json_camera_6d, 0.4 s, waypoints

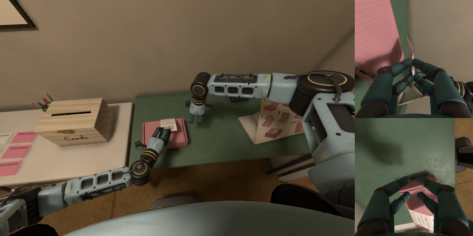R 89 5 662, 0 57 82, -15 81 -57, 14, tips 19 -15 131, 19 15 131, -19 15 131, -19 -15 131. L -57 60 622, 32 -59 74, 3 -77 -63, 0, tips 19 3 130, 19 -9 131, -19 -6 131, -19 5 130. Base. Head -8 55. Camera 702, 0 -57 -82
{"right": {"position": [0.089, 0.005, 0.662], "rotation": [0.989, 0.122, -0.088, -0.151, 0.809, -0.568], "gripper": 0.014, "thumb": [0.019, -0.015, 0.131], "index": [0.019, 0.015, 0.131], "middle": [-0.019, 0.015, 0.131], "ring": [-0.019, -0.015, 0.131]}, "left": {"position": [-0.057, 0.060, 0.622], "rotation": [-0.946, -0.223, 0.234, 0.025, -0.773, -0.634], "gripper": 0.000, "thumb": [0.019, 0.003, 0.130], "index": [0.019, -0.009, 0.131], "middle": [-0.019, -0.006, 0.131], "ring": [-0.019, 0.005, 0.130]}, "base": [0.000, 0.000, 0.000], "head": [-0.137, 0.960]}

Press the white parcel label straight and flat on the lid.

{"right": {"position": [0.076, -0.023, 0.682], "rotation": [0.991, -0.108, 0.073, 0.130, 0.814, -0.566], "gripper": 0.014, "thumb": [0.019, -0.015, 0.130], "index": [0.019, 0.015, 0.131], "middle": [-0.019, 0.015, 0.131], "ring": [-0.019, -0.016, 0.131]}, "left": {"position": [-0.056, 0.060, 0.622], "rotation": [-0.946, -0.223, 0.234, 0.025, -0.773, -0.634], "gripper": 0.000, "thumb": [0.019, -0.007, 0.124], "index": [0.019, 0.006, 0.124], "middle": [-0.019, 0.014, 0.120], "ring": [-0.019, -0.014, 0.119]}, "base": [0.000, 0.000, 0.000], "head": [-0.136, 0.960]}
